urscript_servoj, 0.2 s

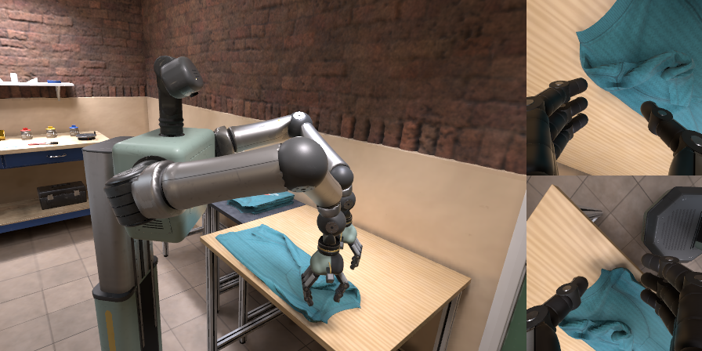R joints 110 10 -123 100 -58 14 -8, 503 -37 139, 0 -1 -100, -100 -10 0, 59, tips 0 -39 145, 23 38 147, 0 38 147, -23 38 147. L joints 108 23 -125 94 -66 6 145, 578 175 139, 10 12 -99, -96 25 -7, 60, tips 0 39 145, 23 -38 147, 0 -38 147, -23 -38 147. Torso joints 790. Base. Camera 406 -832 737, -11 95 -30, 99 12 4
servoj([1.9176, 0.1730, -2.1519, 1.7378, -1.0138, 0.2518, -0.1342]) # right
rq_move(135) # right
set_thumb([0.000, -0.039, 0.145]) # right
set_index([0.023, 0.038, 0.147]) # right
set_middle([0.000, 0.038, 0.147]) # right
set_ring([-0.023, 0.038, 0.147]) # right
servoj([1.8828, 0.3947, -2.1764, 1.6470, -1.1444, 0.1091, 2.5337]) # left
rq_move(135) # left
set_thumb([0.000, 0.039, 0.145]) # left
set_index([0.023, -0.038, 0.147]) # left
set_middle([0.000, -0.038, 0.147]) # left
set_ring([-0.023, -0.038, 0.147]) # left
set_torso([0.790])
set_base([0.000, 0.000, 0.0000])

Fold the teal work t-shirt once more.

servoj([1.9191, 0.1364, -2.1606, 1.7270, -0.9906, 0.2599, -0.2643]) # right
rq_move(134) # right
servoj([1.8522, 0.3837, -2.1549, 1.5493, -1.1598, 0.1514, 2.5967]) # left
rq_move(133) # left
set_base([0.000, 0.000, 0.0002])
